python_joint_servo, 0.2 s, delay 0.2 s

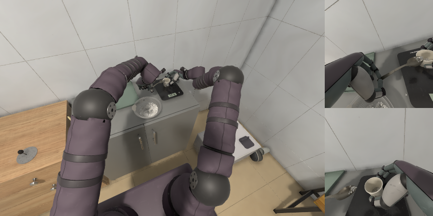R joints 29 46 -4 83 -105 -39 113, 744 -369 46, 18 72 -67, 97 -24 0, 40, tips 15 12 140, 24 68 140, 6 66 141, -9 32 67, -22 32 60. L joints -43 61 -16 62 142 -44 -101, 674 -209 85, 6 -18 -98, -94 -34 0, 0, tips 17 -31 121, 18 -50 123, 7 -36 69, -9 -35 60, -22 -34 54. Torso joints 452. Camera 44 -33 692, 58 -25 -77, -39 -92 0
right.servo_j([0.507, 0.802, -0.075, 1.455, -1.830, -0.681, 1.973])
right.gripper.move(0.040)
right.move_thumb(0.015, 0.012, 0.140)
right.move_index(0.024, 0.068, 0.140)
right.move_middle(0.006, 0.066, 0.141)
right.move_ring(-0.009, 0.032, 0.067)
right.move_little(-0.022, 0.032, 0.060)
left.servo_j([-0.744, 1.071, -0.278, 1.078, 2.476, -0.762, -1.764])
left.gripper.move(0.000)
left.move_thumb(0.017, -0.031, 0.121)
left.move_index(0.018, -0.050, 0.123)
left.move_middle(0.007, -0.036, 0.069)
left.move_ring(-0.009, -0.035, 0.060)
left.move_little(-0.022, -0.034, 0.054)
torso.move(0.452)

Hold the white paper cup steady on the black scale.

right.servo_j([0.508, 0.802, -0.075, 1.455, -1.830, -0.682, 1.973])
right.gripper.move(0.038)
right.move_thumb(0.015, 0.014, 0.140)
right.move_middle(0.006, 0.065, 0.140)
right.move_ring(-0.009, 0.032, 0.068)
left.servo_j([-0.678, 1.251, -0.178, 0.751, 2.466, -0.877, -1.819])
left.move_thumb(0.017, -0.033, 0.120)
left.move_index(0.018, -0.047, 0.121)
